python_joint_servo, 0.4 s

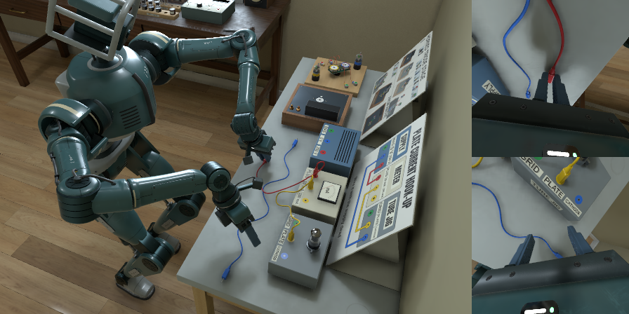R joints 107 45 -112 97 -99 63 1, 573 -223 85, 42 1 -91, 74 -58 34, 66. L joints 101 20 -114 97 -100 86 -19, 494 132 23, 22 36 -91, -97 12 -19, 11. Torso joints 291. Base. Camera 797 -803 964, -29 66 -69, 92 39 -2
right.servo_j([1.869, 0.778, -1.954, 1.685, -1.732, 1.105, 0.015])
right.gripper.move(0.066)
left.servo_j([1.771, 0.354, -1.996, 1.685, -1.741, 1.499, -0.326])
left.gripper.move(0.011)
torso.move(0.291)
base.move(0.000, 0.000, 0.000)

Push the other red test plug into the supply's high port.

left.servo_j([1.822, 0.463, -1.894, 1.700, -1.632, 1.485, -0.360])
left.gripper.move(0.000)
